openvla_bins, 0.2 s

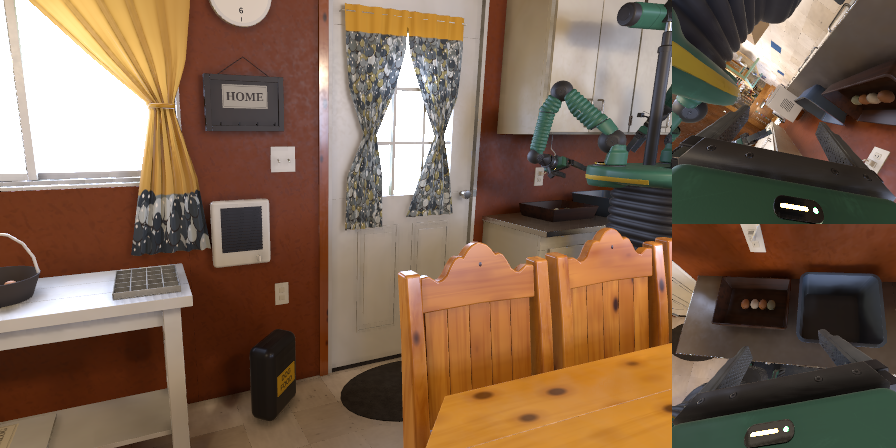R 1594 -398 2435, -30 75 59, 77 -18 61, 110. L 1197 -262 2264, 90 25 36, -41 18 89, 110. Base. Camera 1307, 0 -98 -20

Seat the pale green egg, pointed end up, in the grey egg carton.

127 129 130 127 128 128 255 127 129 130 127 128 128 255 128 78 134
